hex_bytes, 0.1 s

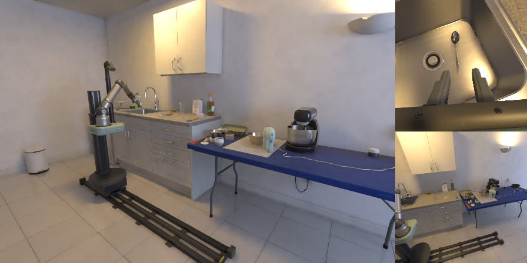R -817 274 2754, 51 79 35, 57 0 -82, 33. Base. Camera 1284, 0 23 97, 100 0 0

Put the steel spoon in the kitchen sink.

done
